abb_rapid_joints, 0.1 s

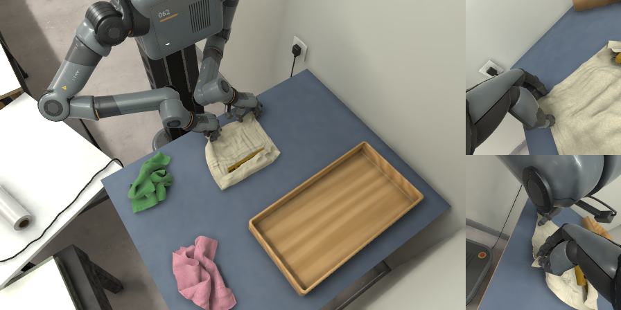R joints 5 59 -54 139 42 -49 -10, 317 -60 844, 0 4 -100, 24 97 4, 0, tips 15 43 121, 24 54 124, 6 56 124, -13 50 121. L joints -20 -2 -48 108 -52 -112 110, 318 115 818, 2 4 -100, -17 -98 -4, 48, tips 17 -15 124, 26 -78 125, 6 -79 125, -15 -79 121. Torso joints 699. Base. Camera 984 -365 1938, -43 26 -87, 54 84 -1
T_ROB_R: MoveAbsJ [5.2,59.5,-53.5,139.3,42.3,-49.5,-10.1], vmax, fine, tool0;
T_ROB_R: g_MoveTo 0.0;
T_ROB_R: Set_thumb [15.0,43.3,121.2];
T_ROB_R: Set_index [24.2,54.4,124.1];
T_ROB_R: Set_middle [5.6,55.5,124.0];
T_ROB_R: Set_ring [-12.8,49.6,121.3];
T_ROB_L: MoveAbsJ [-19.9,-2.1,-48.2,108.2,-51.8,-112.4,109.8], vmax, fine, tool0;
T_ROB_L: g_MoveTo 47.6;
T_ROB_L: Set_thumb [16.9,-14.7,123.5];
T_ROB_L: Set_index [26.4,-78.3,124.8];
T_ROB_L: Set_middle [5.6,-79.2,124.6];
T_ROB_L: Set_ring [-15.5,-79.2,120.8];
Set_torso [699.4];
Set_base [0.0,0.0,0.0];

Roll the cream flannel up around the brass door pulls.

T_ROB_R: MoveAbsJ [5.2,59.4,-53.5,139.2,42.3,-49.5,-10.1], vmax, fine, tool0;
T_ROB_R: Set_thumb [22.0,72.9,104.9];
T_ROB_R: Set_index [22.2,34.3,114.0];
T_ROB_R: Set_middle [5.6,44.5,118.8];
T_ROB_R: Set_ring [-12.9,49.5,121.3];
T_ROB_L: MoveAbsJ [-19.9,-2.1,-48.1,107.9,-51.7,-112.0,110.0], vmax, fine, tool0;
T_ROB_L: g_MoveTo 48.0;
T_ROB_L: Set_thumb [17.0,-14.3,123.6];
T_ROB_L: Set_index [26.9,-78.4,124.8];
T_ROB_L: Set_middle [5.6,-79.3,124.6];
T_ROB_L: Set_ring [-16.0,-79.6,120.9];
